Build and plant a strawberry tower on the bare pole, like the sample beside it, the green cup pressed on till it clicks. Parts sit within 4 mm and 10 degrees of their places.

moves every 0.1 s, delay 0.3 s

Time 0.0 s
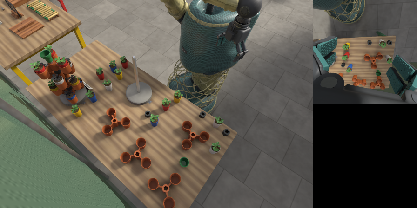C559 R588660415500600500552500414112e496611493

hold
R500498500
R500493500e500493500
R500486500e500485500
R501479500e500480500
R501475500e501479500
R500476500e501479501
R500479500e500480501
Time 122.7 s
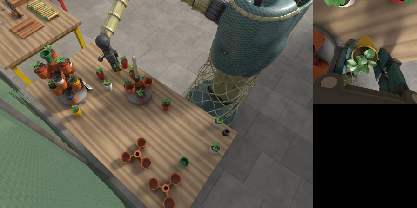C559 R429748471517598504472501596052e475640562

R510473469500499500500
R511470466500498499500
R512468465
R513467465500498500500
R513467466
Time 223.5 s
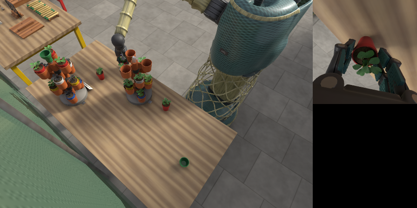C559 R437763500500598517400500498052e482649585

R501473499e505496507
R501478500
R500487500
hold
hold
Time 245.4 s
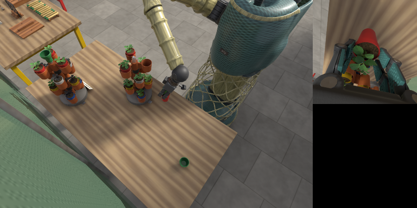C559 R513730405470594516454500411053e488611486

R492451504500499500500
R491451504500498500500
R491451505
R490452507501499500500
R487454510501499500500
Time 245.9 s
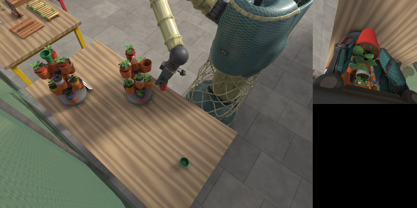C559 R508706407470594514456499410053e490600502

R483457515
R478463522
R474470528
R472482531500499501500
R472493532
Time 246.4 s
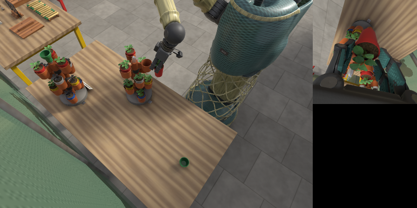C559 R500677413469594514458500409053e494593518

R477500526501499500500
R484503518501499500500
R492502508
hold
hold
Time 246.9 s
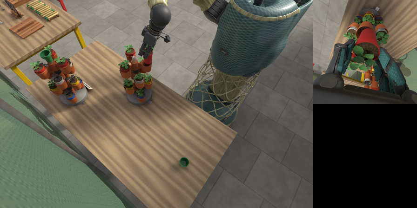C559 R486671429469594513460500408053e492596538

hold
R499507501
R498515502
R499521501
R499524500
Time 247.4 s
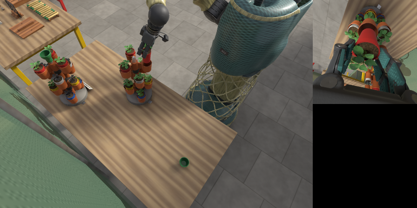C559 R485672430469594514460500408053e492597541

R500525499
R501523499
R501519499
R500514499e494508498
R500507500
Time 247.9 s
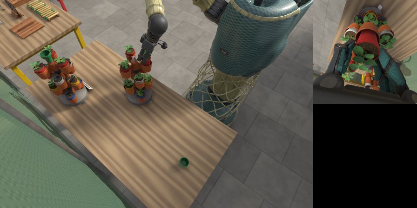C559 R484684431469594514460500408053e489600539

R500502500500500500510
hold
hold
R501500500
hold
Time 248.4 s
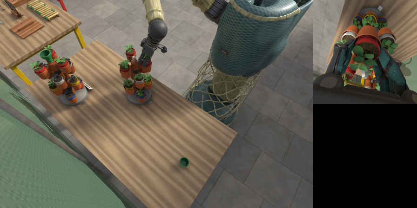C559 R484690431469594514460500408059e487603538

hold
hold
R500488500
R501476499
R506469496
R512469492
